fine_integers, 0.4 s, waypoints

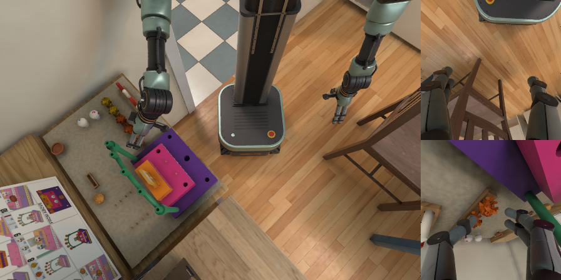R 344 -489 855, 14 -57 -81, 98 -5 21, 48, tips 0 -33 145, 12 32 146, -12 32 147. L 144 333 625, -3 12 -99, -100 1 4, 126, tips 0 75 145, 12 -74 147, -12 -74 147. Base. Camera 600 -170 1592, -30 -6 -95, 0 100 -7
34364,-48907,85545,19102,17019,-3886,4775,0,-3303,14525,1152,3184,14631,-1152,3181,14651,14372,33335,62456,-21614,21865,1733,12610,0,7512,14546,1152,-7406,14654,-1151,-7406,14655,0,0,0

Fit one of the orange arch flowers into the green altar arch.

34401,-48814,82830,19103,17022,-3862,4801,0,-3251,14510,1151,3194,14625,-1151,3123,14668,14353,33326,62464,-21617,21868,1752,12610,0,7515,14544,1152,-7410,14652,-1151,-7410,14652,-18,9,-1
